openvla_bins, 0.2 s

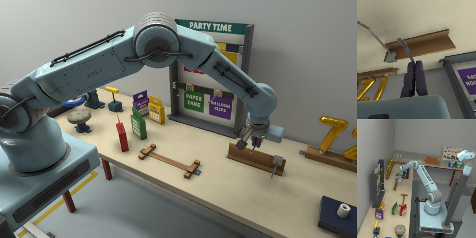R 260 80 792, 17 69 70, -85 -25 46, 3. Camera 598, -3 -86 -52

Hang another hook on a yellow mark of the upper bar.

109 97 134 128 128 128 0
